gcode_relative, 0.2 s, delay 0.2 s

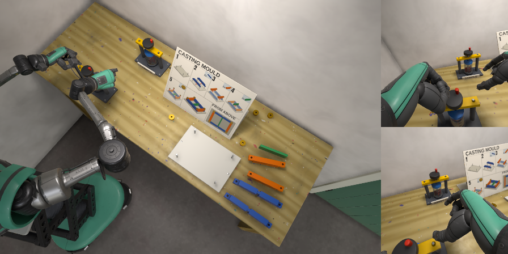R 608 -224 215, 54 33 -78, 51 -86 -1, 47, tips 15 4 124, 15 89 126, 6 43 74, -10 40 66, -21 39 60. L 614 -95 239, 14 -52 -84, -95 17 -26, 0, tips 24 -44 83, 17 -48 125, 6 -43 78, -10 -40 70, -23 -38 64. Base. Camera 78 -736 1282, 32 7 -95, 22 -98 0

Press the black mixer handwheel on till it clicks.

T1 G91 G1 X0.0 Y0.0 Z0.0 A0.0 B0.0 C0.0 S47.0
T2 G91 G1 X0.1 Y-3.5 Z-9.6
T2 M100 (thumb) 0.3 0.6 -1.2
